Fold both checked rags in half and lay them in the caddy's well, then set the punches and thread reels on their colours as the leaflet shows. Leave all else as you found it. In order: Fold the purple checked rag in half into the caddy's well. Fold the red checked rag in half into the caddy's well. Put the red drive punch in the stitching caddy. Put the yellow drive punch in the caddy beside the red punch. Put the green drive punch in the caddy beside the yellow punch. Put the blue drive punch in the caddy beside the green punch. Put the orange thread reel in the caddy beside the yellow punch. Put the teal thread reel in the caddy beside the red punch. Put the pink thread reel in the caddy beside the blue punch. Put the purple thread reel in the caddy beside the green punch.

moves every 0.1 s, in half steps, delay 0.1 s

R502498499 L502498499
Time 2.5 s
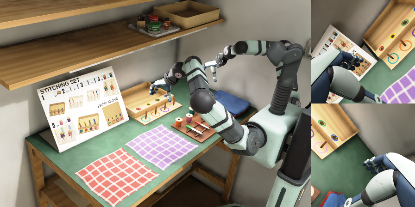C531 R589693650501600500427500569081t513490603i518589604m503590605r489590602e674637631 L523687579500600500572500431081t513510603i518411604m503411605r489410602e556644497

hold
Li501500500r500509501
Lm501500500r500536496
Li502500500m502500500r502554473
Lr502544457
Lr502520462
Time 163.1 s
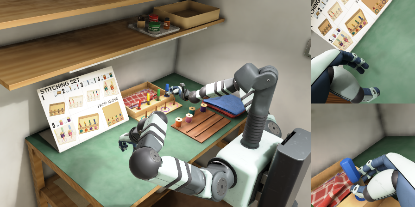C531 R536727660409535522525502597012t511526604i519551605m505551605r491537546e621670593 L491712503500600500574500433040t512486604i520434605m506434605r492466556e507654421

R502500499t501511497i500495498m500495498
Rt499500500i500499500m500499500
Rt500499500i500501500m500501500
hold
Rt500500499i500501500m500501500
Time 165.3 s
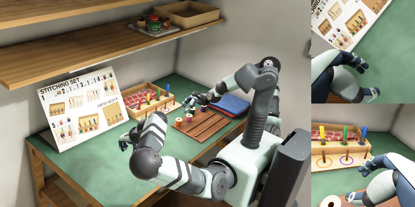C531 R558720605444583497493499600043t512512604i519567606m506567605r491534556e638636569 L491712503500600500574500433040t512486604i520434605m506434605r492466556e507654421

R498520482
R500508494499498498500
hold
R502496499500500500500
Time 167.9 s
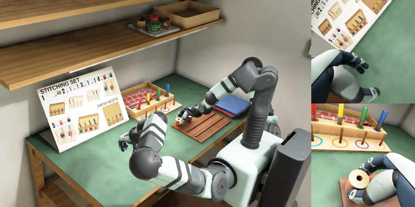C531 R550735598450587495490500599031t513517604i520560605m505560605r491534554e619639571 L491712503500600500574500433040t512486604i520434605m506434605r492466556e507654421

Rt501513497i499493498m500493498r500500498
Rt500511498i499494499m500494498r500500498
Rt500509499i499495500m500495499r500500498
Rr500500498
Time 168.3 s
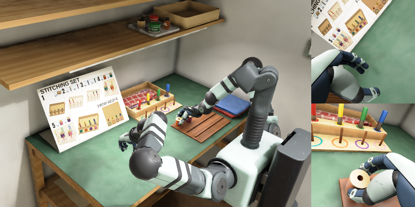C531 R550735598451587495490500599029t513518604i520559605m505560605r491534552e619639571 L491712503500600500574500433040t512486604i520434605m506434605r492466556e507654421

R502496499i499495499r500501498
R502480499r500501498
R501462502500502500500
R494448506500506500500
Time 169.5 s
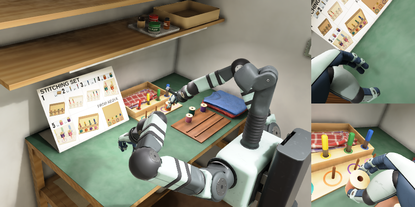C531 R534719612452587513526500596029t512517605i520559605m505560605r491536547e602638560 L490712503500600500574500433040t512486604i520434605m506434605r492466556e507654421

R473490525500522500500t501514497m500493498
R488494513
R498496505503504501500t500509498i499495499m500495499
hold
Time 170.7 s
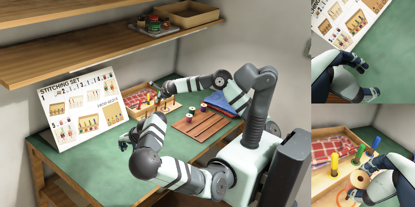C531 R521721622458589520542499591030t512517604i519559605m506560606r491537547e585651558 L490712503500600500574500433040t512486604i520434605m506434605r492466556e507654421

R503538501
R503544501
R503544501
R504536499
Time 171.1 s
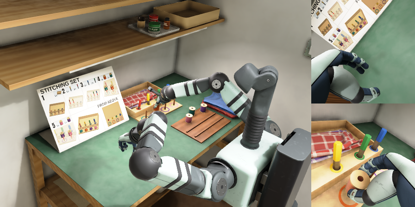C531 R520729622459589520541499591030t512517604i519559605m506560606r491537547e583656560 L490712503500600500574500433040t512486604i520434605m506434605r492466556e507654421

R504524499
R504512499
hold
hold
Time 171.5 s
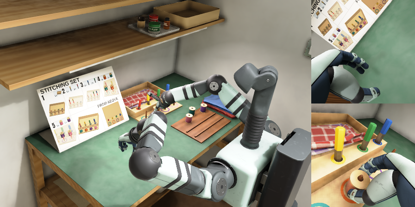C531 R520735622459589520542499591030t512517604i519559605m506560606r491537547e581658561 L490712503500600500574500433040t512486604i520434605m506434605r492466556e507654421

R503500501t500505499i500498499m500498499
Rt500499500i500499500m500499500
Ri500501500m500501500
Ri500501500m500501500
Rt500499500i500502500m500502500
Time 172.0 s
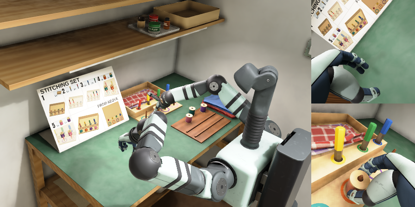C531 R520735622459589520542499591032t512515604i520560605m506560606r491537547e581659561 L490712503500600500574500433040t512486604i520434605m506434605r492466556e507654421

R504496499
R511484496t500496500i500504500m500504500
R523470492t500497500i500504500m500504500r500499502
R544460486500502500500t500499500r500499503
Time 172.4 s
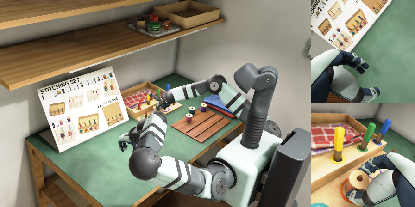C531 R521734622459589520541499591036t512514604i520562605m506563606r491537547e582657561 L490712503500600500574500433040t512486604i520434605m506434605r492466556e507654421

R563456486500506500500r500498505
R580466492499510503500t500499500i500502500m500502500r500498505
R595480498499512503500i500502500r500499504
R603488501501514502500r500500503
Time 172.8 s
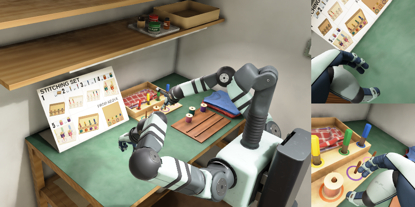C531 R533726620459589521545499589040t512513604i520565605m506566606r491534552e592646561 L490712503500600500574500433040t512486604i520434605m506434605r492466556e507654421

R603488501501514502500r500500502
R603488501501514502500
R604488501501516502500r500500501
R604488501501516502500
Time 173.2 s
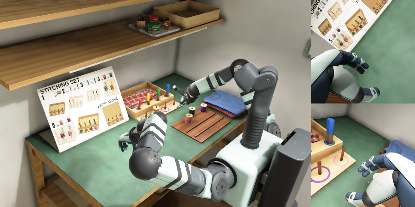C531 R555723620460588526554500584043t512512604i520567605m506567606r491534555e606638563 L490712503500600500574500433040t512486604i520434605m506434605r492466556e507654421

R598490501501514502500
R567506504501510502500
R534520505
R512518504500502500500
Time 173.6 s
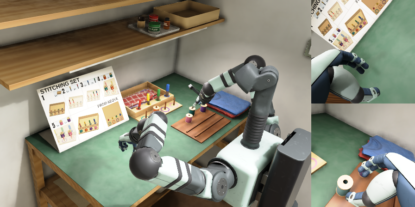C531 R575722621461587531562500578043t512512604i520567605m506567606r491534555e619634564 L491711503500600500574500433040t512486604i520434605m506434605r492466556e507654421

hold
hold
hold
hold
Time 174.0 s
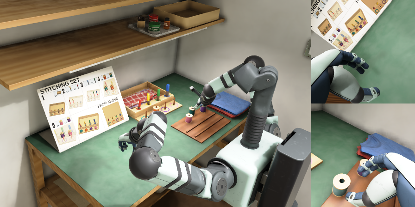C531 R576724622461587531563500578043t512512604i520567605m506567606r491534555e619635565 L490712503500600500574500433040t512486604i520434605m506434605r492466556e507654421

R497514510
R490530519500502500500
R483542523
R480542522
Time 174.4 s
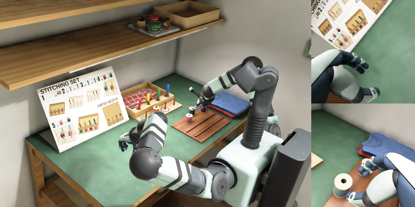C531 R575727623461587531563500577043t512512604i520567605m506567606r491534555e616637567 L491712503500600500574500433040t512486604i520434605m506434605r492466556e507654421

R485534516
R491522510
R495508504
R500502500
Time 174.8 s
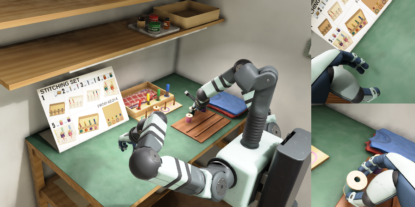C531 R571735627461587531563500577043t512512604i520567605m506567606r491534555e610643571 L490712503500600500574500433040t512486604i520434605m506434605r492466556e507654421

hold
Rt500502500i500498500m500498500
Rt500505500i500495500m500494500
hold
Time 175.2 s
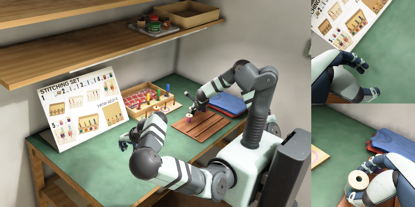C531 R571735627461587531563500577041t512512604i520566605m506566606r491534555e610643571 L491712503500600500574500433040t512486604i520434605m506434605r492466556e507654421

Rt500505500i500495500m500494500
Rt500504500i500495500m500494500
Rt500499500i500495500m500499500
Ri500497500
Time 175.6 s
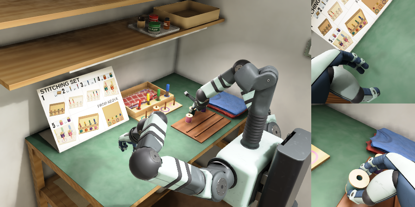C531 R571735627461587531563500577032t512516605i520560606m506560606r491534555e610643571 L491712503500600500574500433040t512486604i520434605m506434605r492466556e507654421

Rt501506499i500499499m499497498
Rt501512498i500498499m499494498r500500498
Rt501510499m500496499
Ri500496500m500495499r500500498
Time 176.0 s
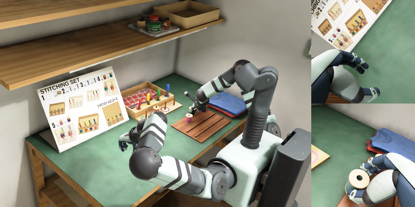C531 R571735627461587531563500577030t512517604i520560605m505559605r491534554e610643571 L491712503500600500574500433040t512486604i520434605m506434605r492466556e507654421

Rt501509499r500500498
Ri499495499r500500498
Rr500500498
Rt500510498r500500498
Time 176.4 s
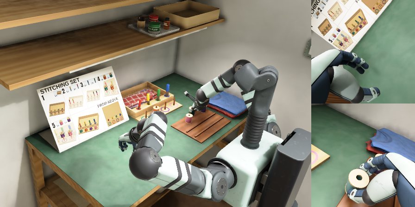C531 R571735627461587531563500577030t513517605i520559605m505559605r491534552e610643571 L491712503500600500574500433040t512486604i520434605m506434605r492466556e507654421

R502496499r500500498
R502484499r500500498
R500468500r500501498
R492452494500498500500m500494498r500501498
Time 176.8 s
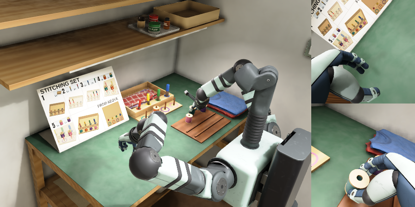C531 R571733628461587531563500577029t512517605i520559605m505559605r491534549e610642571 L490712503500600500574500433040t512486604i520434605m506434605r492466556e507654421

R478444491500494500500e513480483
R453454483500486500500
R431472474500480500500t501511498r500501499
R417482470502478499500
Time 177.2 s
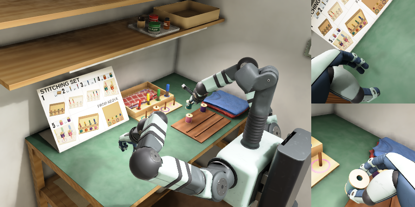C531 R563723625459587529558500582029t512517605i520559605m505559605r491535548e612638567 L491712503500600500574500433040t512486604i520434605m506434605r492466556e507654421

R412486468500476500500t501512498
R412486468501474502500i499495499
R412486468501474502500
R413486470500476500500t501512497
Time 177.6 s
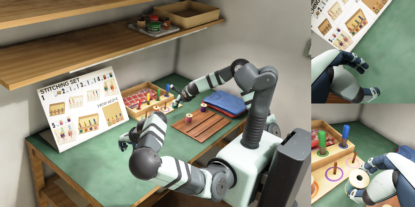C531 R543720618455587521542500591029t512517605i520559605m505559605r491536547e605639562 L490712503500600500574500433040t512486604i520434605m506434605r492466556e507654421

R412488468500476500500
R413486470501474502500t501513497i500494499
R415486471501476502500
R434488477500482500500
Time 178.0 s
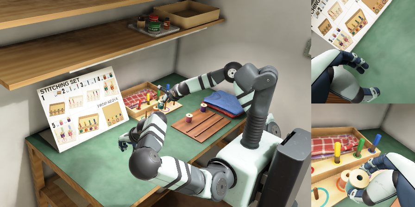C531 R523718611451587512524500597029t512517604i520559605m505559605r491536547e597641559 L490712503500600500574500433040t512486604i520434605m506434605r492466556e507654421

R455492482500486500500
R480494490
R497498499501498502500
hold
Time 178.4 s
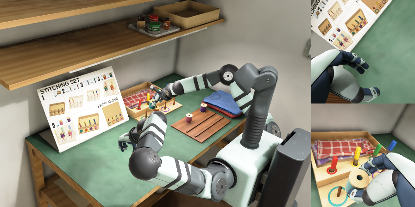C531 R515717607451587508516500599029t512517604i520559605m505559605r491536547e592644557 L490712503500600500574500433040t512486604i520434605m506434605r492466556e507654421

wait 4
R504498501
hold
R504498501
hold
hold
R492502501
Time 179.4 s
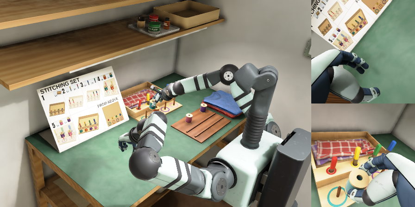C531 R515717608450586508516500599029t512517604i520559605m505559605r491536547e592644557 L490712503500600500574500433040t512486604i520434605m506434605r492466556e507654421

R482506502499500498500
R472512504499500496500
R468514505
R478520504499500498500
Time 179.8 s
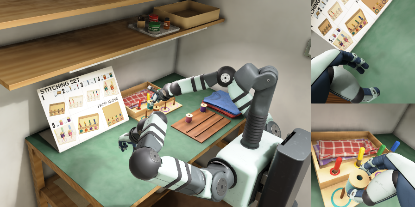C531 R511718608452587508516500599029t512517604i520559605m505559605r491536547e588647556 L490712503500600500574500433040t512486604i520434605m506434605r492466556e507654421

R492528503
R501534502
R503538501
R502544499
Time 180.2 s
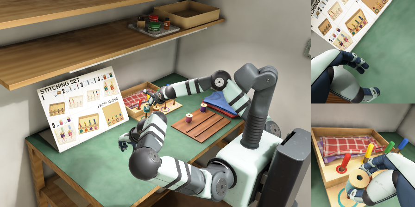C531 R508724609453588508516500599029t512517604i520559605m505559605r491536547e584652557 L490712503500600500574500433040t512486604i520434605m506434605r492466556e507654421

R502544499
R502536499
R504524499
R504510499
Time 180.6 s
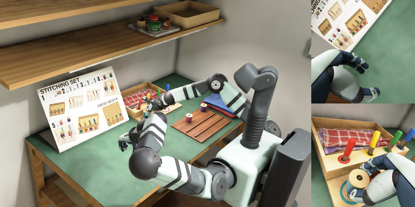C531 R507734609453588508516500599029t512517604i520559605m505559605r491536547e581656559 L490712503500600500574500433040t512486604i520434605m506434605r492466556e507654421

hold
R503498501
hold
Rt500509499i499495499m500495499
R502500499t500503500i500498500m500498500
